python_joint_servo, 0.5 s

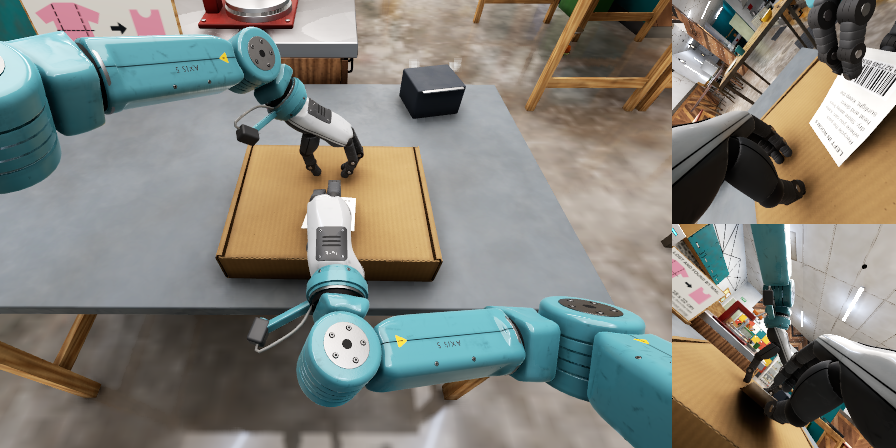R joints 53 12 -87 120 -43 -102 76, 475 13 116, 74 0 -67, 67 0 74, 23, tips 14 26 125, 21 64 126, 4 64 125. L joints 103 11 -112 54 -41 49 113, 613 10 80, 9 -2 -100, -1 100 -2, 34, tips 15 -22 124, 21 -72 125, 4 -72 125. Torso joints 240. Base. Head 0 52. Camera 170 0 487, 62 0 -79, 0 -100 0
right.servo_j([0.928, 0.205, -1.517, 2.092, -0.745, -1.776, 1.318])
right.gripper.move(0.023)
right.move_thumb(0.014, 0.026, 0.125)
right.move_index(0.021, 0.064, 0.126)
right.move_middle(0.004, 0.064, 0.125)
left.servo_j([1.806, 0.194, -1.963, 0.948, -0.709, 0.857, 1.965])
left.gripper.move(0.034)
left.move_thumb(0.015, -0.022, 0.124)
left.move_index(0.021, -0.072, 0.125)
left.move_middle(0.004, -0.072, 0.125)
torso.move(0.240)
base.move(0.000, 0.000, 0.000)
head.move(0.001, 0.908)

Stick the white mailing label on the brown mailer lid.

right.servo_j([0.931, 0.200, -1.504, 2.107, -0.743, -1.785, 1.295])
right.gripper.move(0.021)
right.move_thumb(0.015, 0.028, 0.125)
right.move_middle(0.005, 0.064, 0.125)
left.servo_j([1.795, 0.195, -1.960, 0.942, -0.708, 0.856, 1.952])
left.gripper.move(0.037)
left.move_thumb(0.014, -0.020, 0.125)
